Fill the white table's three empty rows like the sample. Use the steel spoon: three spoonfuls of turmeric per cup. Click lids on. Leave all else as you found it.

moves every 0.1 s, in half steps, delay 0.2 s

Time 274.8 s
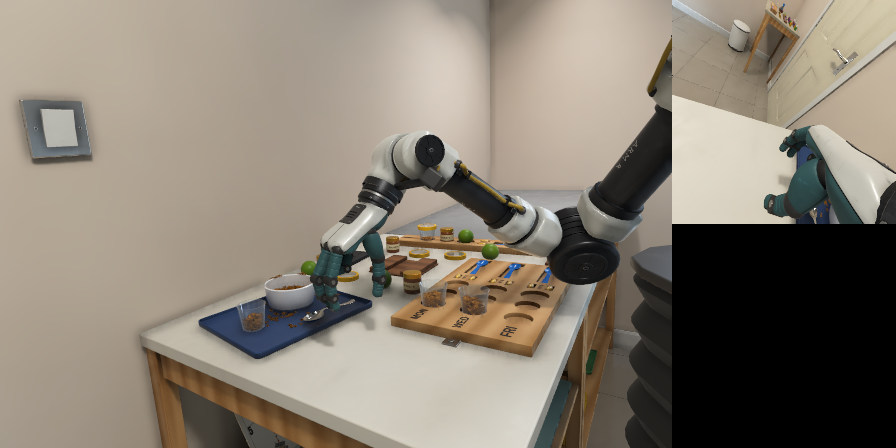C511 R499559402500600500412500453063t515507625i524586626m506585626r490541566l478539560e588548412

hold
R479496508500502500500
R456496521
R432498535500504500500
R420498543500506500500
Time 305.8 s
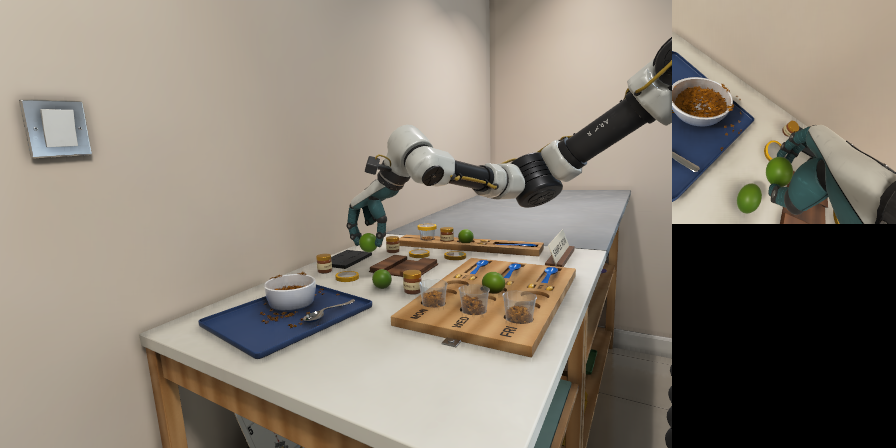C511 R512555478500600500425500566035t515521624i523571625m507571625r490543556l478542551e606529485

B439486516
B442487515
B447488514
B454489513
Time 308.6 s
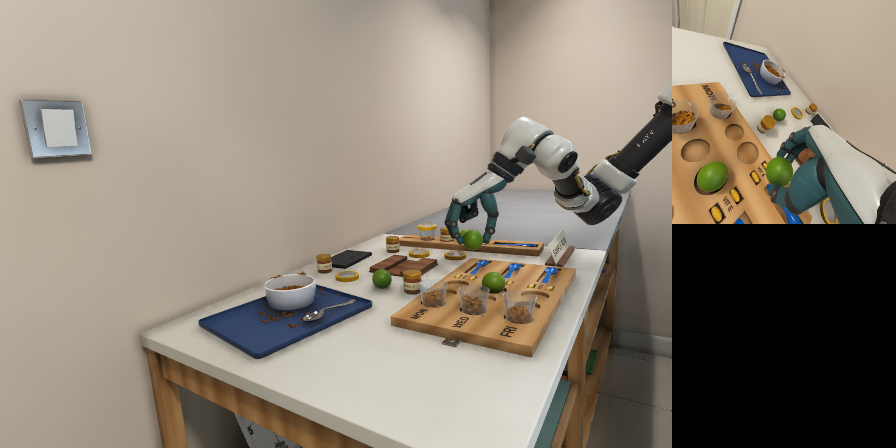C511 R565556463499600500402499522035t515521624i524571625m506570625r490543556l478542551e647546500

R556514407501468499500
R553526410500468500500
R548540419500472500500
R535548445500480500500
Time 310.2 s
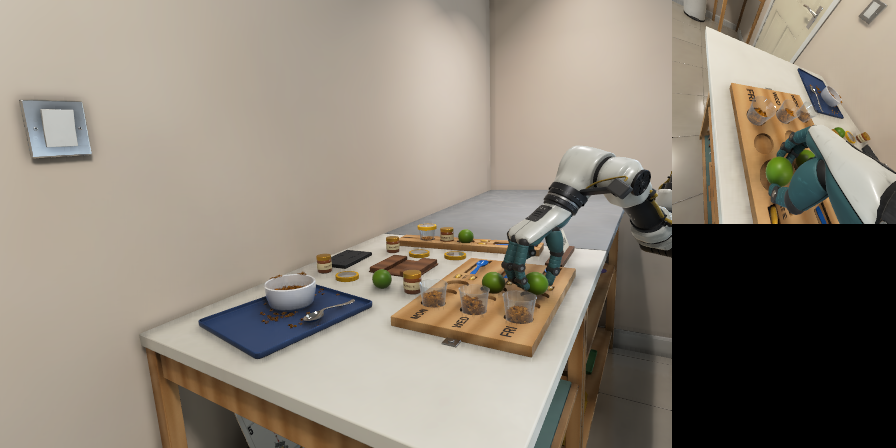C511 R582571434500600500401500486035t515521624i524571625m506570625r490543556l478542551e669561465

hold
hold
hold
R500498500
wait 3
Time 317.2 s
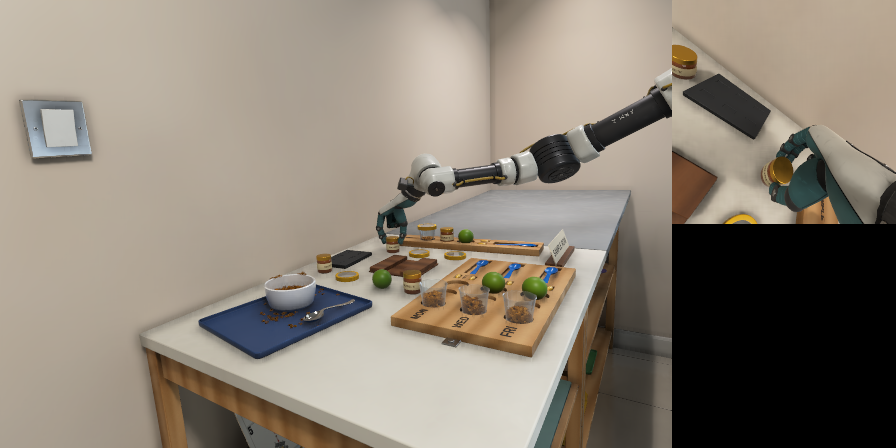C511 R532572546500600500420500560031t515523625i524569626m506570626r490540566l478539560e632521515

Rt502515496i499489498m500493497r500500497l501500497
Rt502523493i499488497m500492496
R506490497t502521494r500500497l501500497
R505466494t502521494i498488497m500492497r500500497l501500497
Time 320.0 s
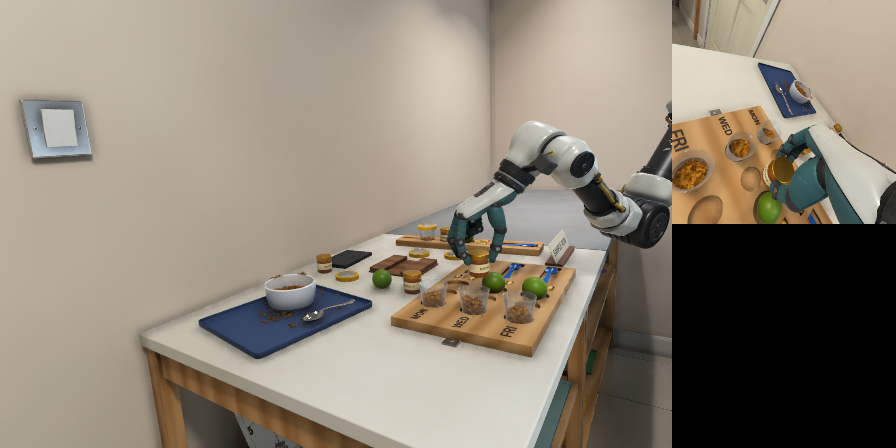C511 R558559437500600501401500514027t515525624i524567626m506567624r490543555l478542550e645551461

hold
Rt504520494i497487496m500492498
hold
R501496499
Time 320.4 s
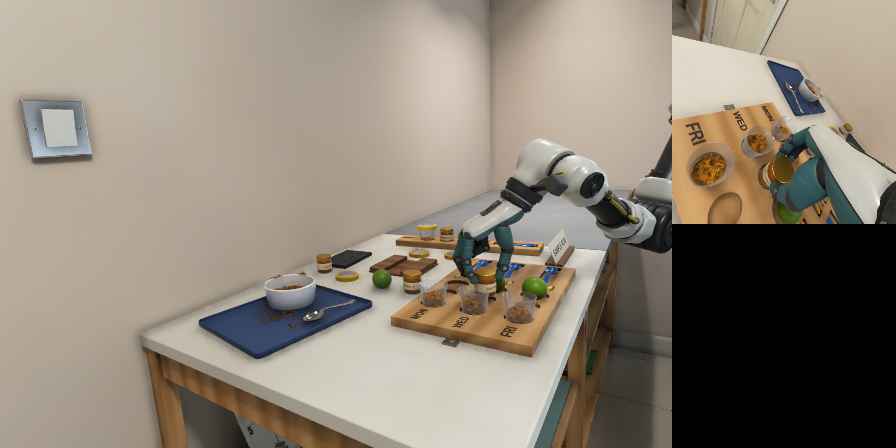C511 R559566434500600500401500513027t515525624i524567626m506567624r490543555l478542550e650554458

hold
R503502500499500499500
R501516501494500497500
R500522503494500497500
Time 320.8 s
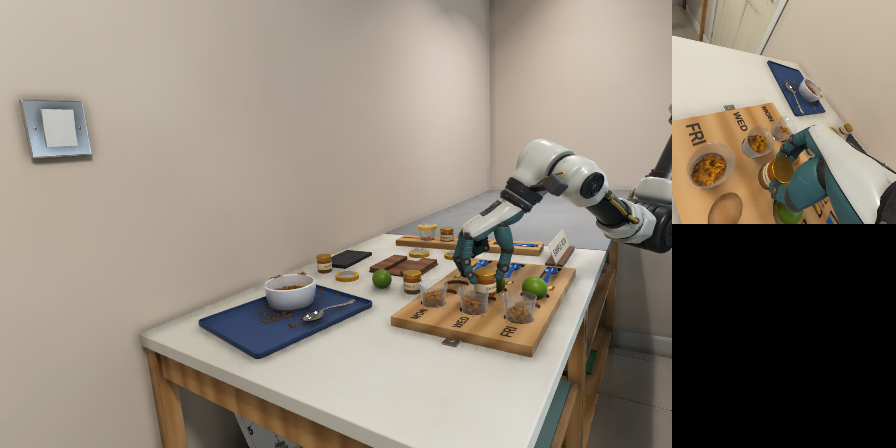C511 R559566434500600500401500513027t517525624i523568626m506567625r490543555l478542550e650554458

R501514501
hold
Rt501520495i499486496
hold
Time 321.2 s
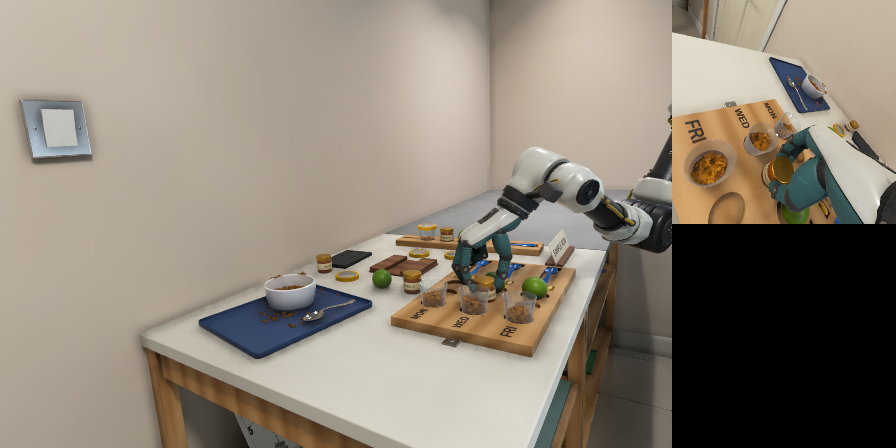C511 R559570434501600497401501513027t517525624i523568626m506567625r490543555l478542550e650554460

R503496500
hold
hold
R501496501
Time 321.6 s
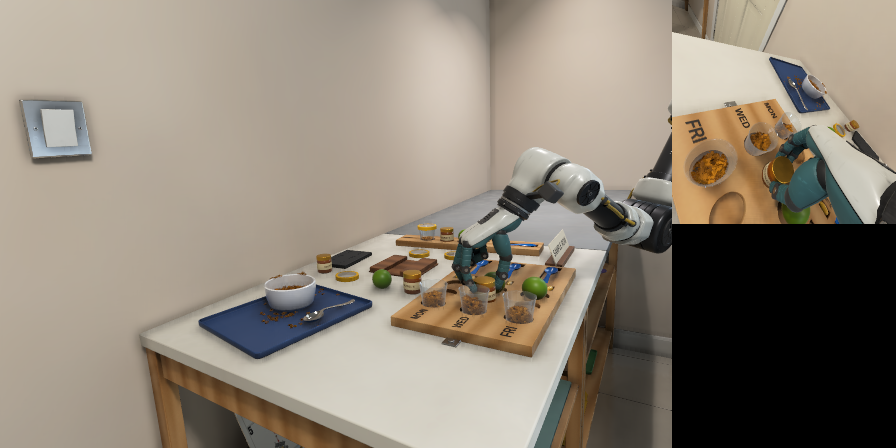C511 R559570434501600498401501513027t515525624i524567626m506567625r490543555l478542550e650554460

hold
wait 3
Rt501516496i498490497m500494498
Rt500505499i499497499m500498499
Rt500499500i500501500m500501500
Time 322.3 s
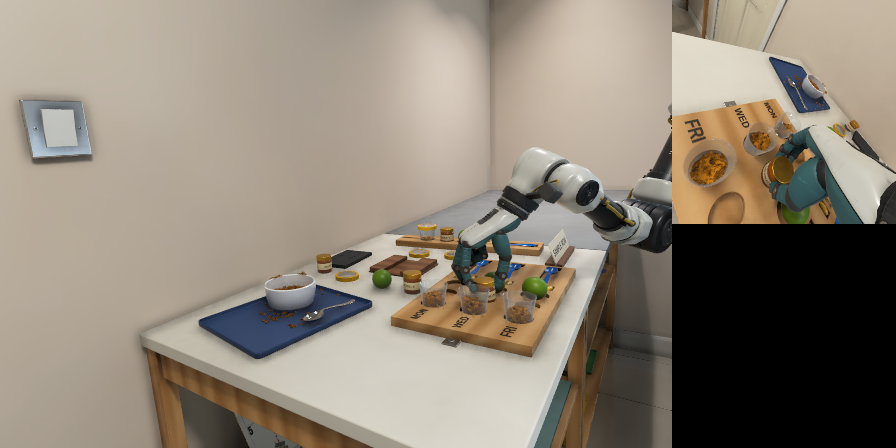C511 R559570434501600497401501513028t515525624i524567626m506567625r490543555l478542550e650554461

Rt500497500i500503500m500503500
Rt500495500i500505500m500505500
Rt500491500i500511500m500510500r500498504l500499504
Ri500508500m500508500l500499503
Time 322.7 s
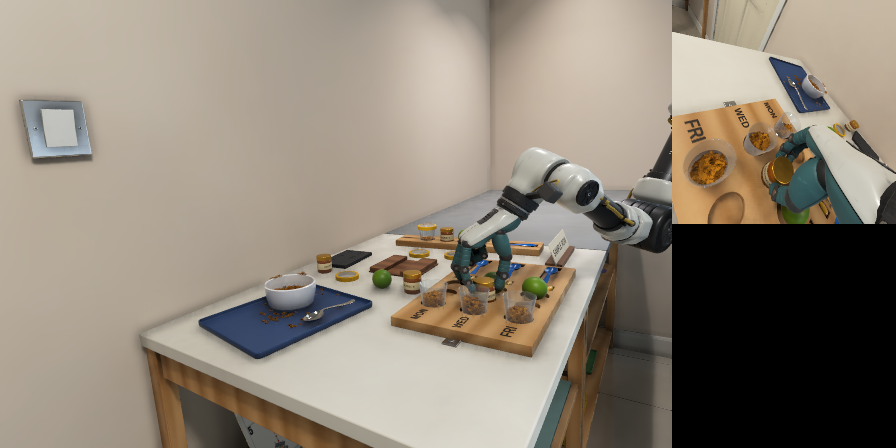C511 R559570434501600497401501513033t515522624i524570626m506569625r490543555l478542550e650554461

Rt500497500r500498507l501498506
Ri499500500m500501500r500499504l500499502
Rl501498503
R503492500t500498500i500502500m500502500r500500502l501499503
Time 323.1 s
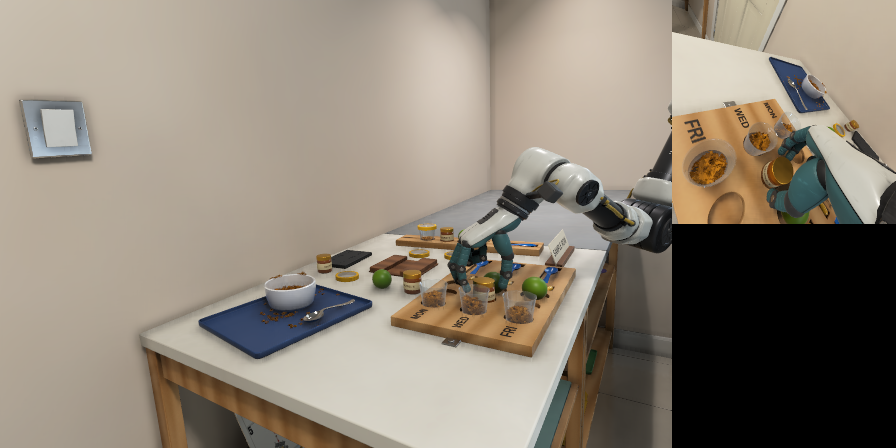C511 R559570434501600497401501513048t515515624i524579626m506578625r490541562l478540556e650554461

R499470501500498500500r500500502
R490446510500496500500r500500502
R463450537501490501500r500500502l500500501
R439470563501484501500
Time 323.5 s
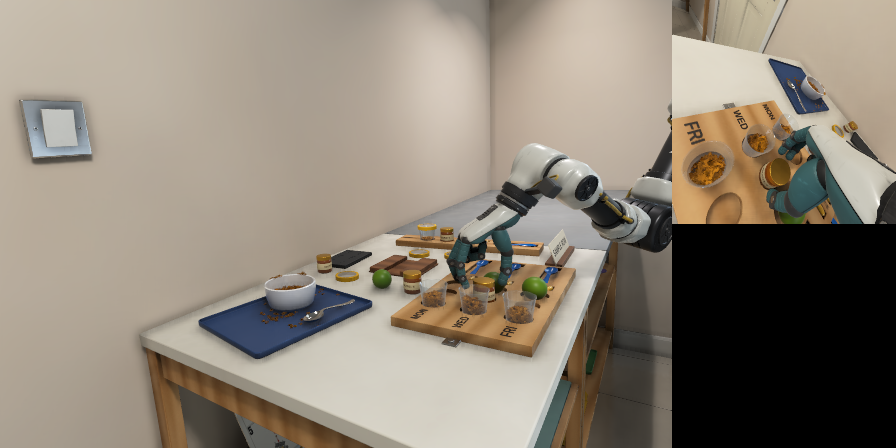C511 R558566435501600497401501512051t515514624i524580626m506580625r490541564l479539558e649554461

R421488582501480501500
R417492584501478501500
R418496582501478501500
R425500575503478503500
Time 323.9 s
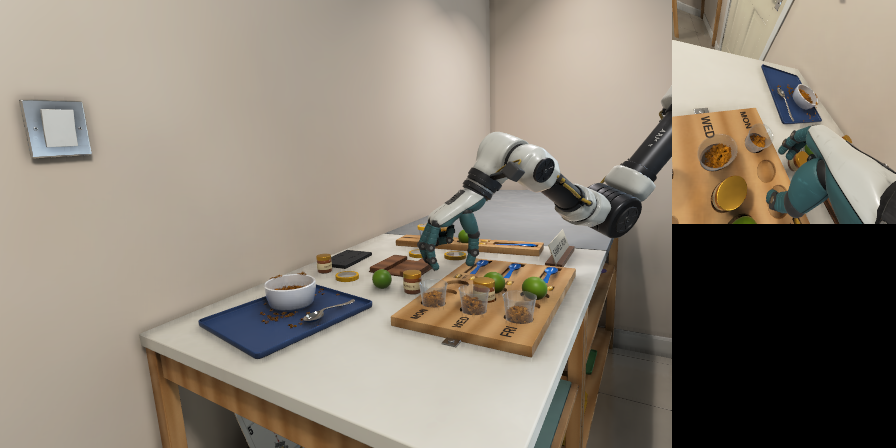C511 R545562448501600499400501501052t515513624i524580626m506580625r490541566l479538559e639547473

R445516556502484504500
R469530531500490503500
R488526513
hold
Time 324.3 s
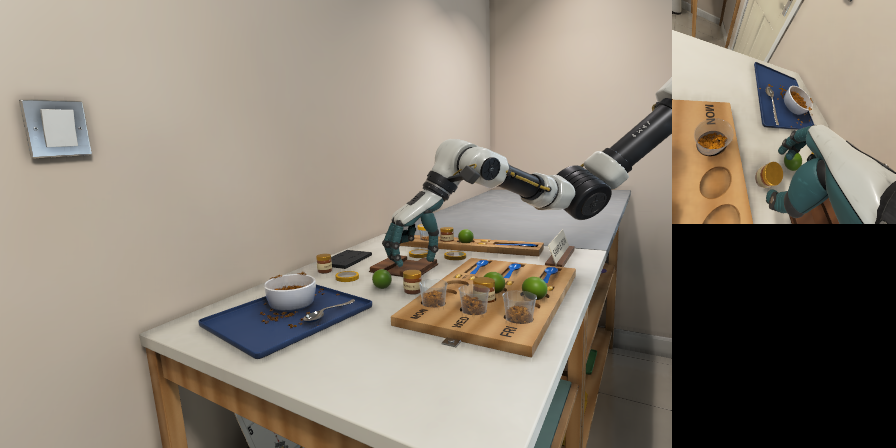C511 R531564462500600500401500488052t515513624i524580626m506580625r490541566l479538559e630538484

R503498500
hold
hold
hold
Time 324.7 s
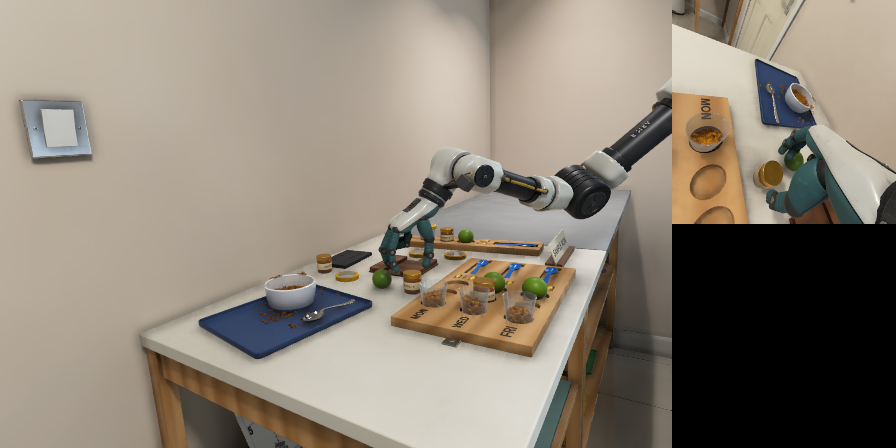C511 R530567463500600500401500486052t515513624i524580626m506580625r490541566l479538559e630538484

R505508494
R508518491
R507524493
R506522497
R503514500
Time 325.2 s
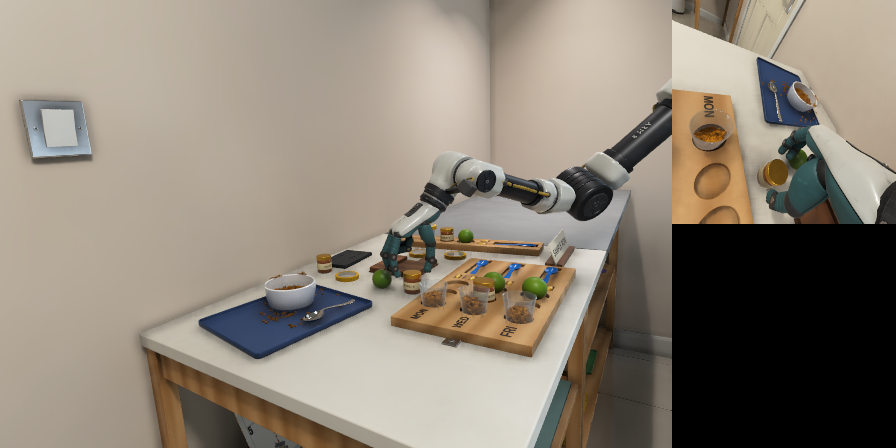C511 R531570462500600500401500486052t515513624i524580626m506580625r490541566l479538559e631539484

hold
hold
Rt500506500i500494500m500494500
Rt500512500i500487500m500488500
Rt500512500i500487500m500488500
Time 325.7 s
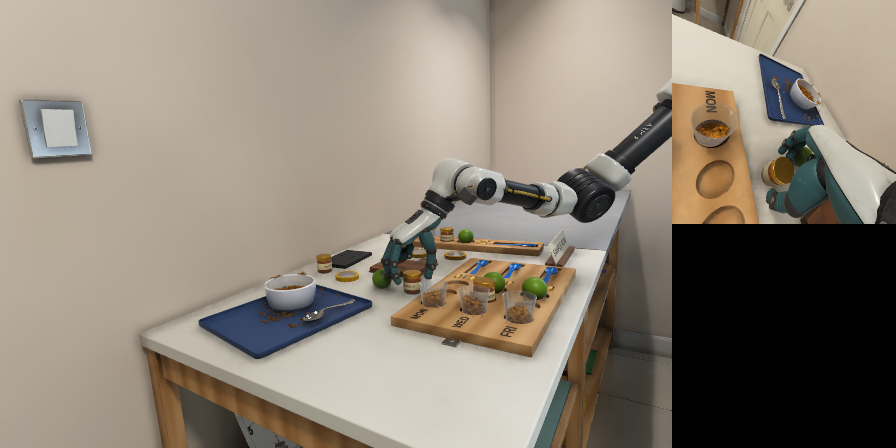C511 R531573462500600500401500486052t515513624i524580626m506580625r490541566l479538559e632540483

Rt500510500i500493500m500495500
Rt500499500
Rt501506498i499495498m500496498r500500499l500501500
Rt502514496i498491497m500492497r500500497l501501498
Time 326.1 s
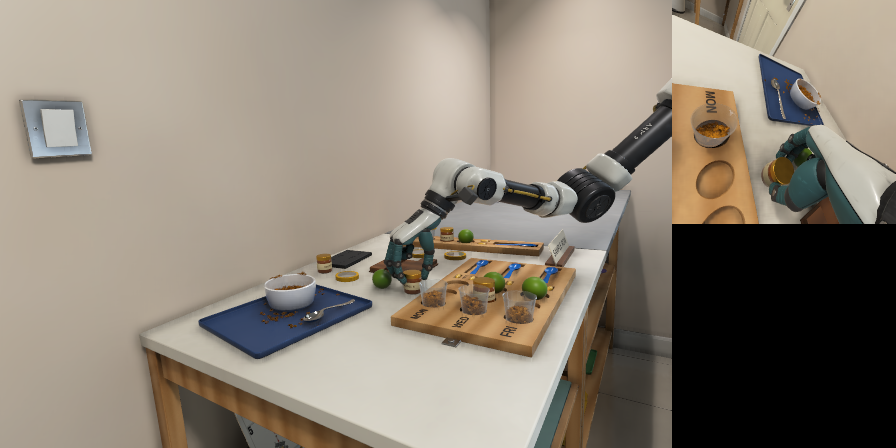C511 R531573462500600500401500486031t515523625i524569626m506569626r490541566l479538559e632540483

Ri499492498
R504490498500502500500t501514497i499492499r500500497l501500497
R511466491500504500500r500500497
R520444478500510500500i499492498l500500498
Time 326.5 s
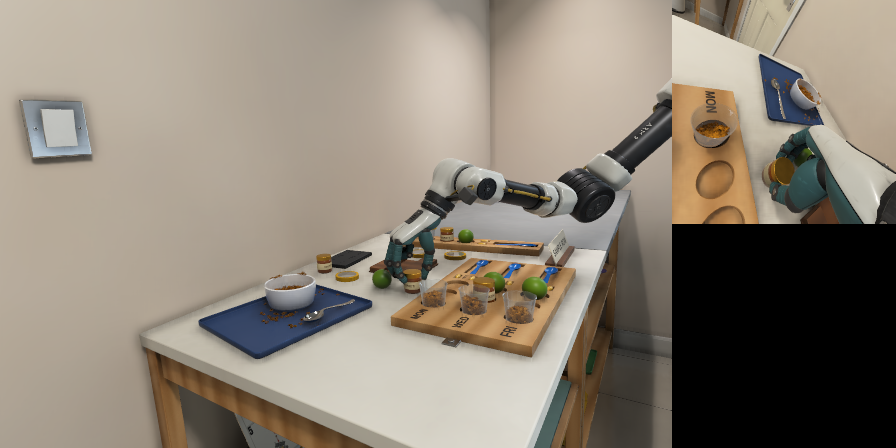C511 R531573462500600500401500486029t515524624i524567625m507568625r490541563l479539558e632540483

R541446450500522500500r500500497l500500498
R560464427500532500500t501515497l500500498
R561494426500532500500t502517496i499491498m499492498r500501497l500501498
R550512440500526500500t502519495i498490497l500501498
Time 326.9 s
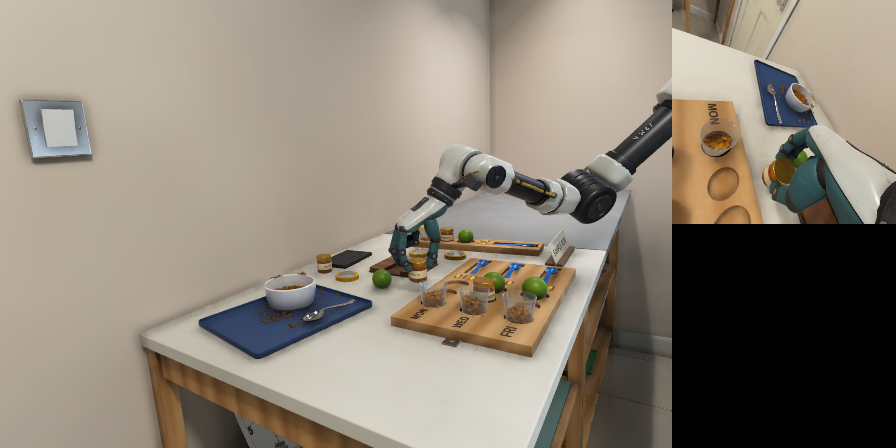C511 R534565457500600500400500494028t515524624i524567626m507568625r490541560l479539555e632541481

R530514468501514499500t502520494i498489497m499491497r500501498l500501498
Rt502521494i498488497m500490497r499501498
Rl500501499
hold
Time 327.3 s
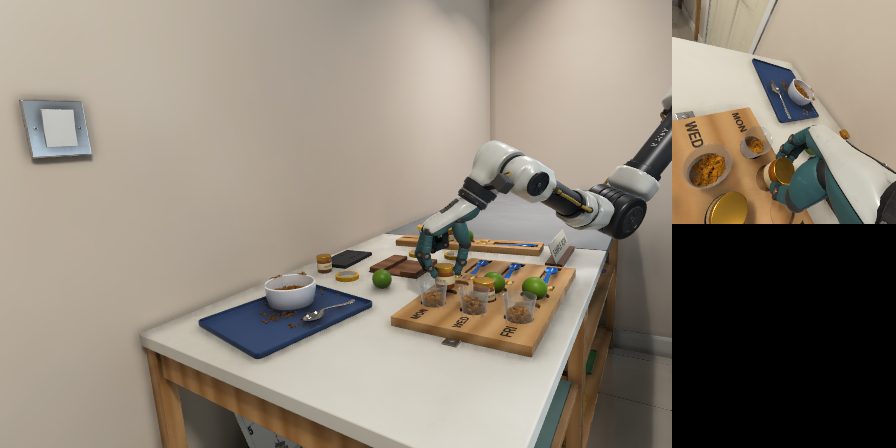C511 R544566445500600500401500512028t515525624i524567625m506568625r490541558l479540552e638547468

R501496499
hold
R503504497
R503518500497500500500
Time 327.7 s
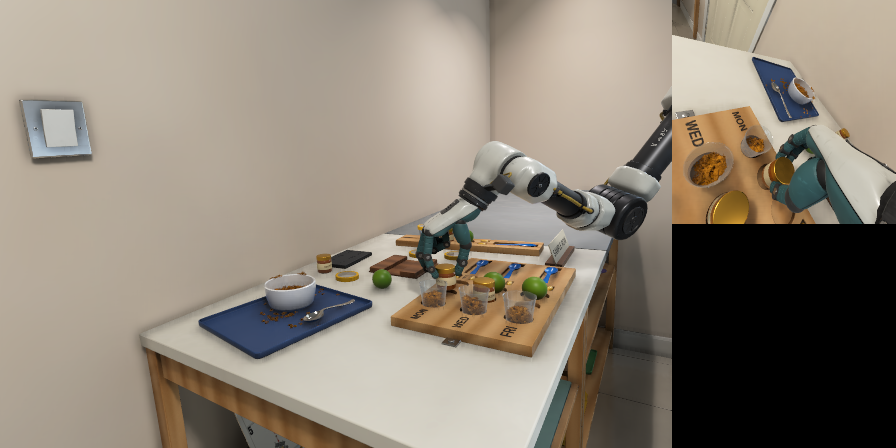C511 R544566445500600500401500512027t515525624i524567626m506567625r490542556l478541551e638547468

R503524500
R503514500
hold
hold
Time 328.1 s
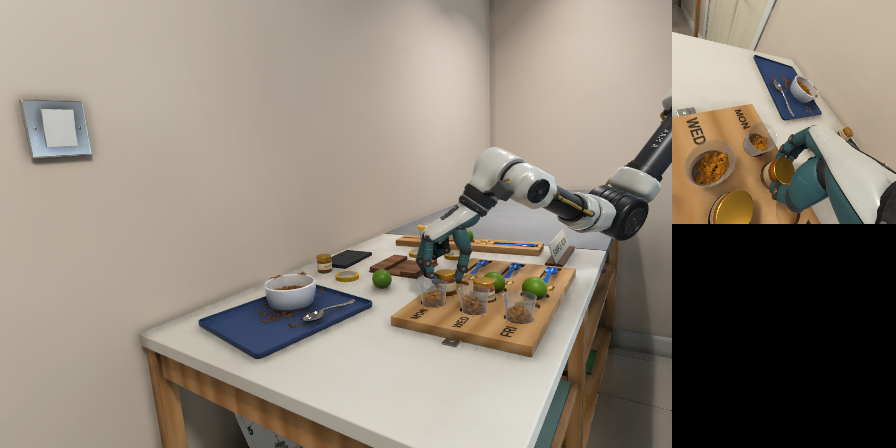C511 R544569445500600499401501512027t515525624i524567626m506567625r490542556l478541551e639548469

R503496500
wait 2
Rt501513497i499493498m500494498
Rt500502500i500499500m500499500
Rt500498500i500502500m500502500
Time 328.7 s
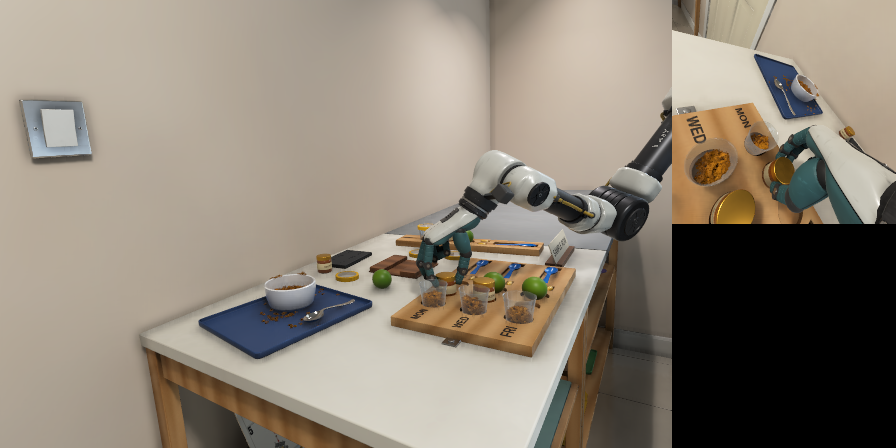C511 R544570445500600499401500512027t515525624i524567626m506567625r490542556l478541551e640548468

Rt500497500i500504500m500504500
Rt500493500i500510500m500508500r500499501l500499501
Rt500491500i500511500m500509500r500497503l500499504
Rt500494500i500507500m500506500r500499506l500499503
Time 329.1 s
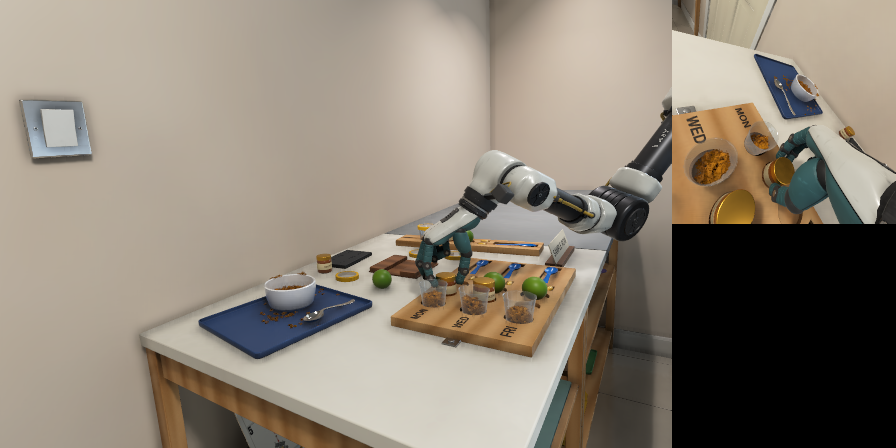C511 R544570445500600499401500512034t515521624i524570626m506571625r490542556l478541551e640548469

Rt500499500i499502499r500499505l501499506
hold
Ri500499500r500500502l501499504
R501488501r500500502
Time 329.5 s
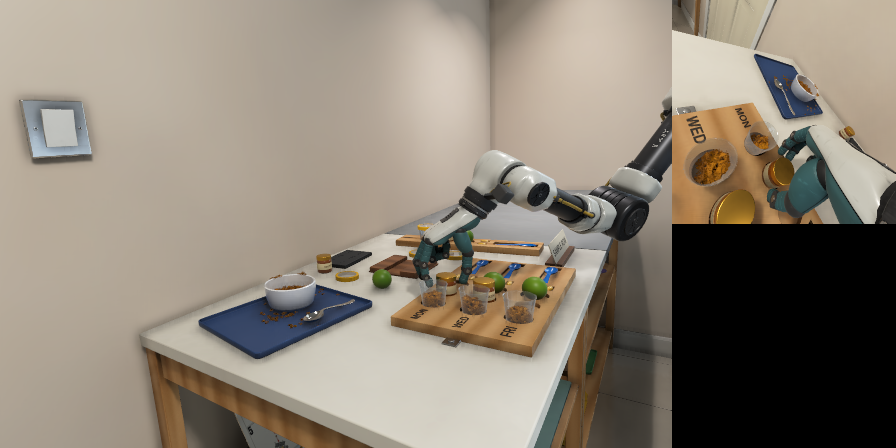C511 R544570445500600499401500512048t515515624i524578625m506578625r490540562l478540557e640548469

R497464503r500500502
R484448515500496500500t500494500i500505500m500506500r500500502
R458452540500488500500i500506500
R434468562500482500500
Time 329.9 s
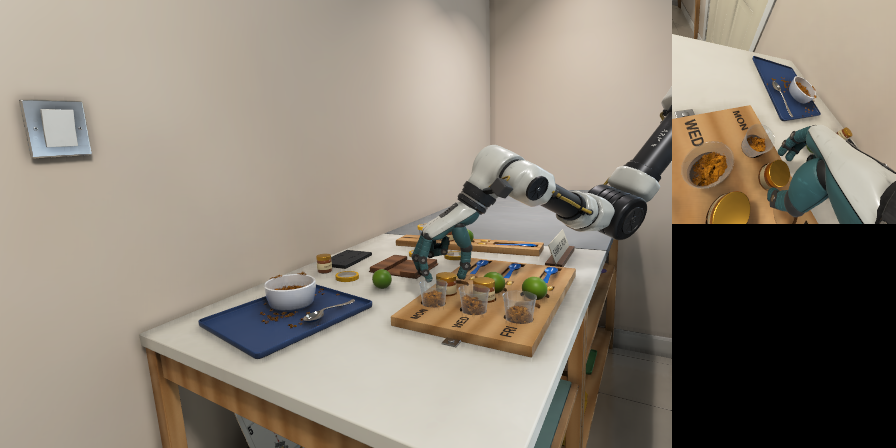C511 R543566446500600499401500512047t515516624i524578626m506578625r490540565l479539559e639548469

R422482575501480501500
R418494577501478501500
R421504574501478501500
R429514565500480503500
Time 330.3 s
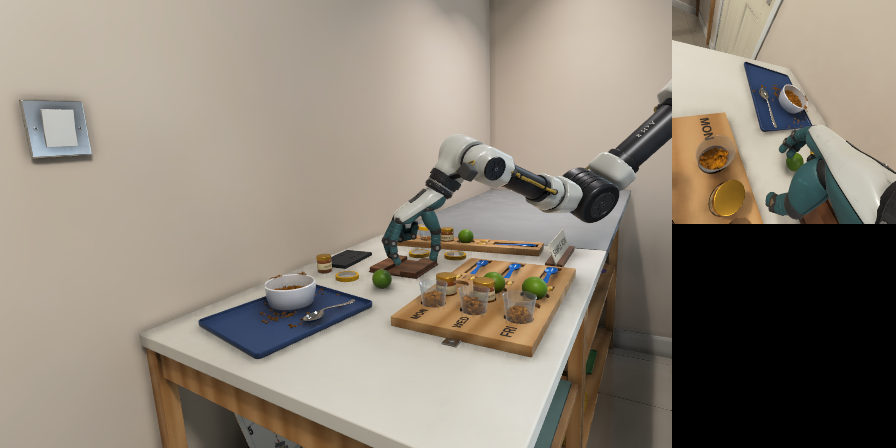C511 R529561459501600500400501500058t514510624i524583626m506584625r490540565l479539559e629539476

R449526549500486503500
R470530529500492503500
R488518513501496501500
hold
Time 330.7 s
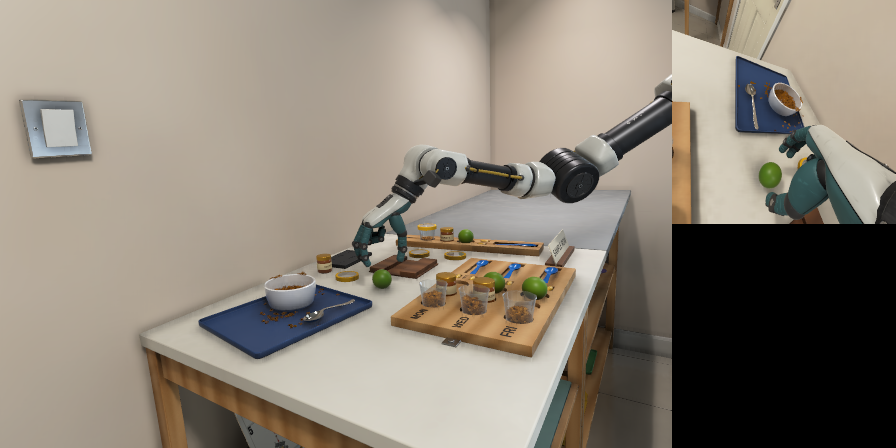C511 R516565471501600500401501488059t514510624i524584626m506584625r490540565l479539559e620527479

R504498498
hold
hold
hold
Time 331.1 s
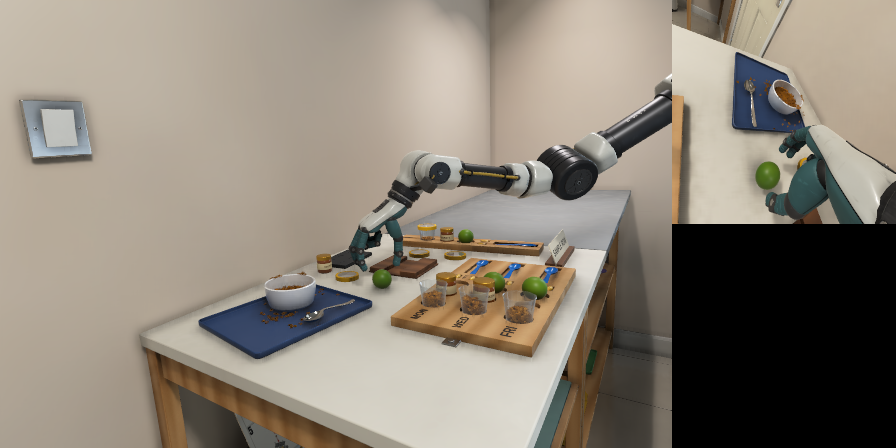C511 R515567472500600500401500486059t514510624i524584626m506584625r490540565l479539559e619526478

hold
R507508495
R510524493
R508534494
R506532497
R503518497
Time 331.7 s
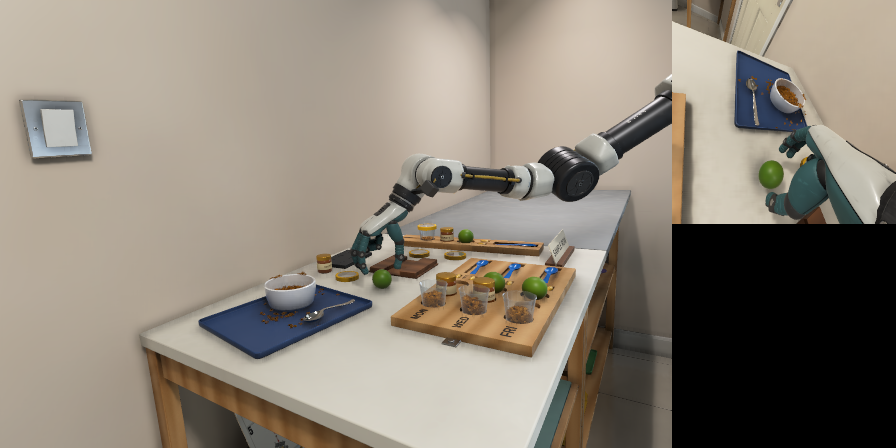C511 R515570471500600500401500486059t514510624i524584626m506584625r490540565l479539559e620527477

hold
R503496500
Rt501508500i500494500m500494500
Rt501514500i500488500m500488500
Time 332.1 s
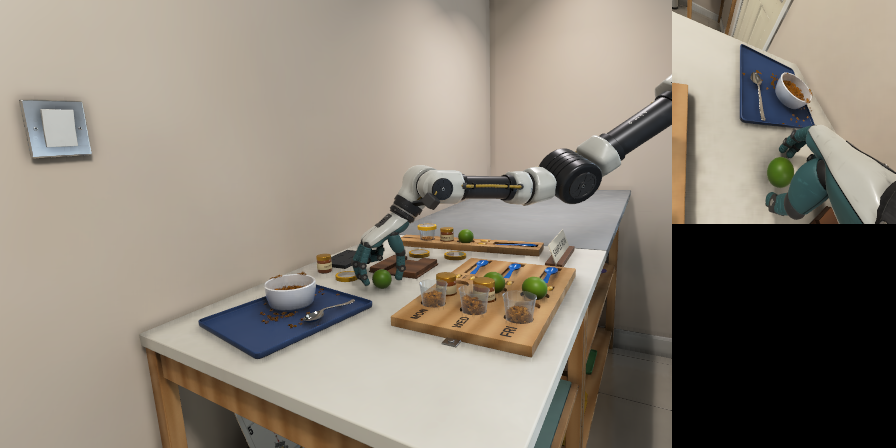C511 R516575471500600500401500486059t514510624i524584626m506584625r490540565l479539559e620528476

Ri500488500m500488500
Rt500510500i500489500m500489500
Rt500502499i499499499m500499499
Rt500508498i499498499m500498498r500501498l500501498
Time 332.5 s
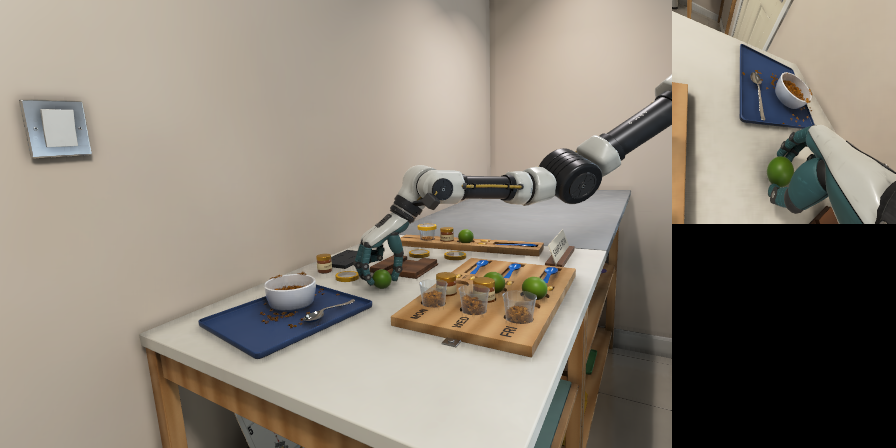C511 R516575471500600500401500486038t515520625i524573626m506574626r490540565l479539559e620528476

Rt501514497i499497499m500497498r500500497l501500497
Rt501513497r500500497l501500497
R507490498t501513498i499492499m500493499r500500497l501501497
R513472495499502501500m500492498r500500497l501500498
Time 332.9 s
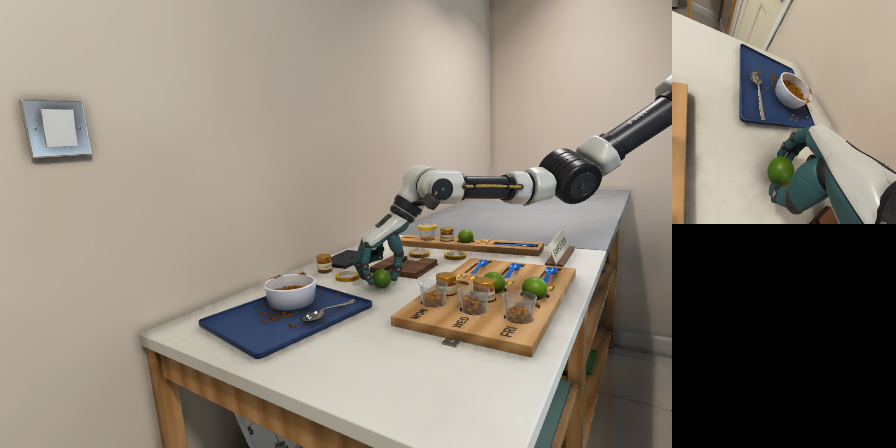C511 R516575471500600500401500486036t515522624i524573625m506574625r490540563l479539557e620528476

R525452491499506501500i499491498l500500498
R550450481500510500500t501514497i500493498r500501497l500500498
R573458472500514500500
R589474466500518500500r500501497l500501498
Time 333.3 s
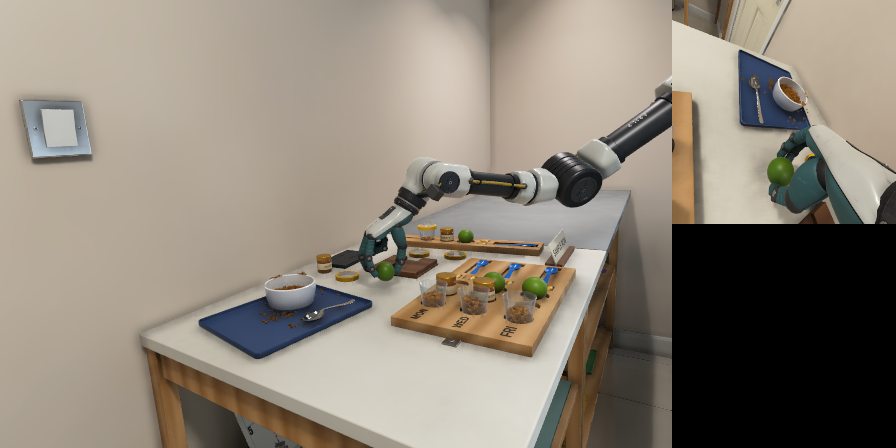C511 R519569470499600500401499489035t515522624i523571625m507572625r490540560l479540555e622530479

R593484464500518500500
R599496461500518497500
R598502462500520497500m499494499r500501499l500501499
R585510467500518497500
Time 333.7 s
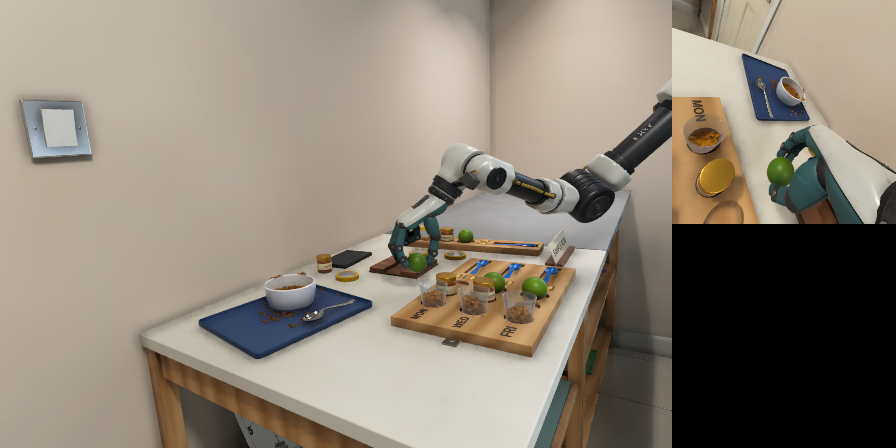C511 R536565463499600500400499501035t515522624i524571625m507572625r490541557l478541552e633540485

R566516473499514499500
R536512484r499502499
R517504494
R504498498501500499500
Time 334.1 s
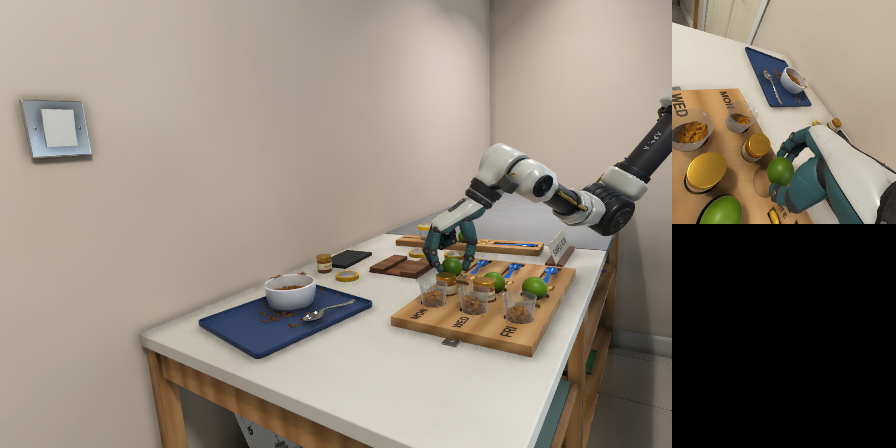C511 R551568457499600500401499512035t515522624i524571625m506572625r490542556l478542552e643549485

hold
hold
hold
hold
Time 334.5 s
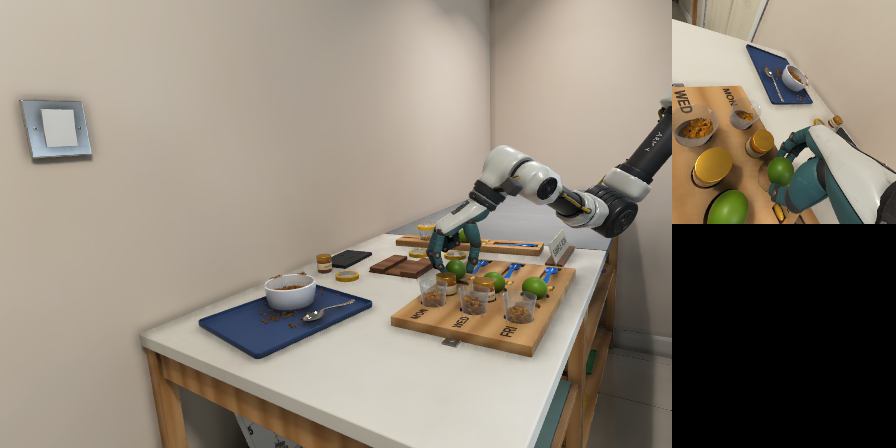C511 R552568456500600500401500513035t515522624i524571625m506572625r490543556l478542551e645550484

R503498500
R504510498
R507522498
R507520498
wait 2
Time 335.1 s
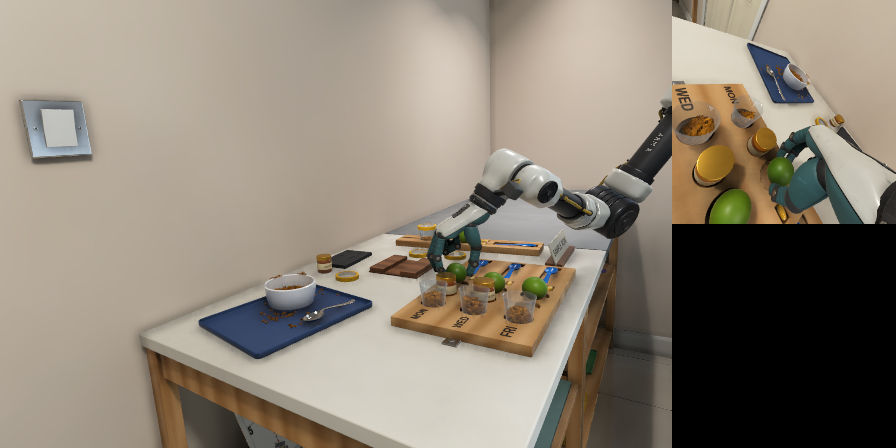C511 R552571456500600500401500513035t515522624i524571625m506572625r490543556l478542551e646551484

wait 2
Rt502513497i499495499
Rt501506499i499498500m500498499
Rt500499500i500501500m500501500
Rt499497500i500502500m500503500
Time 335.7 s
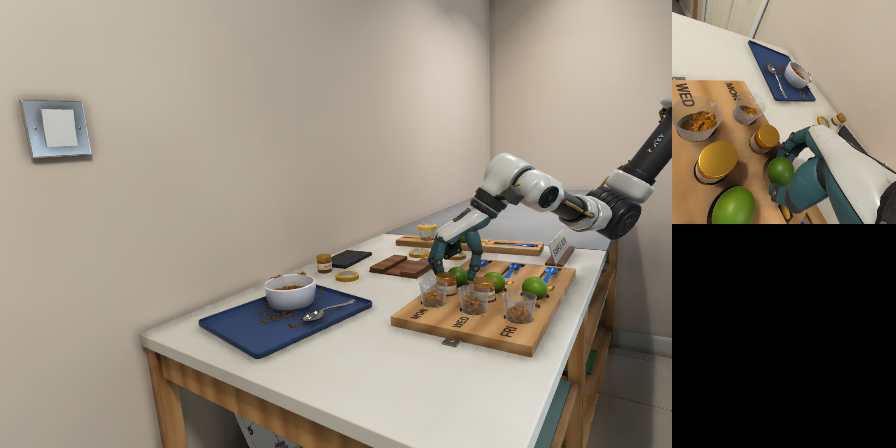C511 R553572456500600500401500513035t515522624i524571625m506572625r490543556l478542551e647551484

Rt500496500i500504500m500504500
Rt500493500i500507500m500507500r500499502l500499502
Ri500505500m500505500r500498506l500499503
Rt500496500i500503500r500499504l500499504
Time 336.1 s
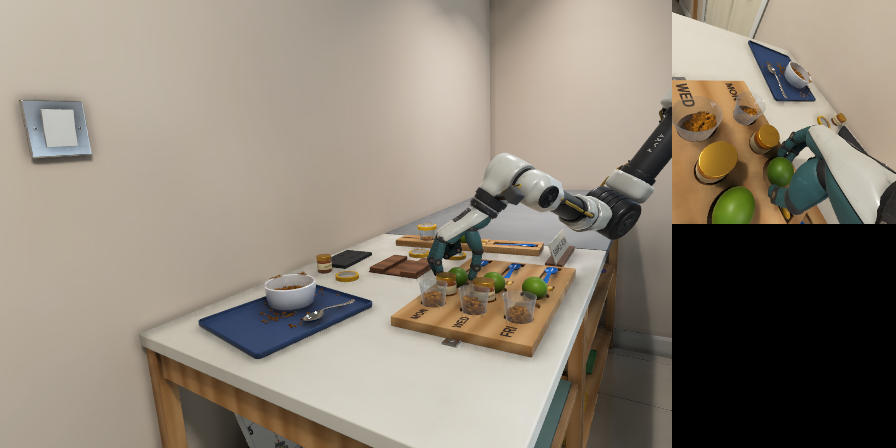C511 R553572456500600500401500513040t515519624i524574625m506575625r490543556l478542551e646551484

Rt500499500r501497504l500500503
R501478499r501498504l501499505
R503454500i500501500m500501500l501498503
R495438517500502500500r500500502l501499503
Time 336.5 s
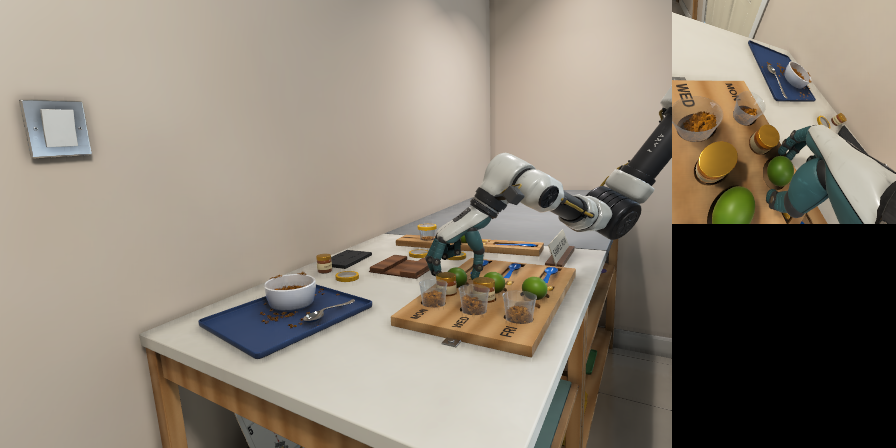C511 R553572456500600500401500513051t515514624i524579625m506579625r490541561l478540555e646551484

R485436543500504500500r500500502
R477450557500506500500
R478472556500506500500r500501501
R486490539
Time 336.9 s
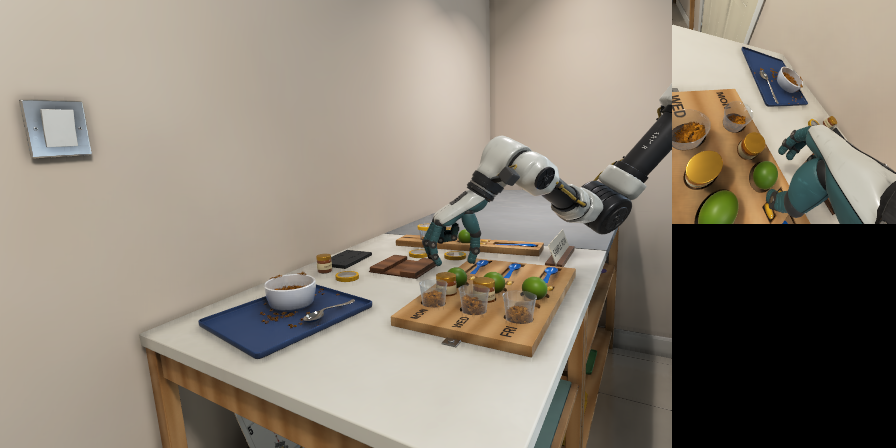C511 R551562460500600500401500514052t515514624i524580625m506580625r491539565l479539559e642547488

R495494517
R501496501
hold
hold
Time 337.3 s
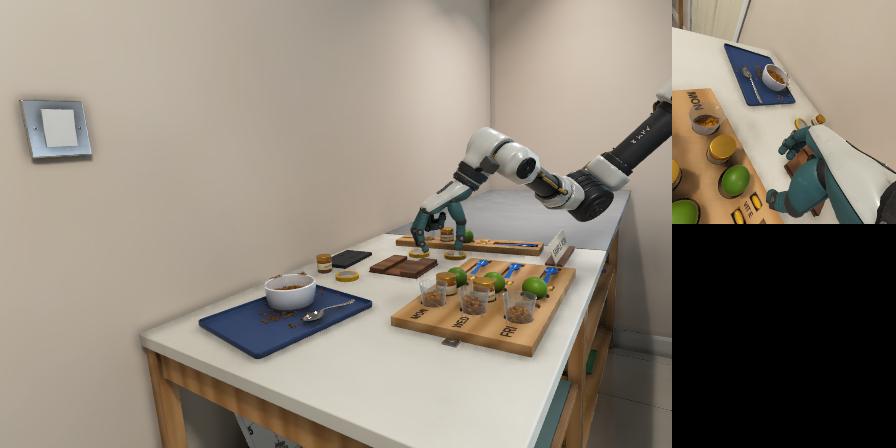C511 R548559468501600500401501517052t515514624i524580625m506580625r491540565l479539560e639542496

hold
B505499500
B514498500
B524497500
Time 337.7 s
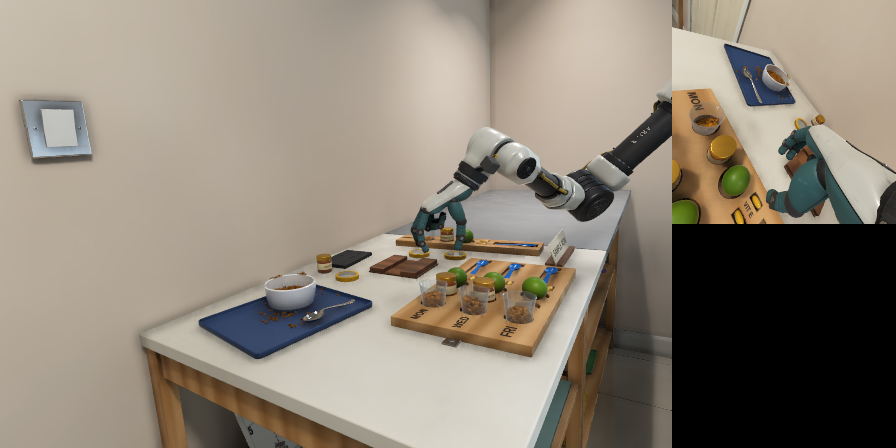C511 R548559468500600500401500517052t515514624i524580625m506580625r491540565l479539560e639542496

B533495501
B540494501
B545493501
B547493501
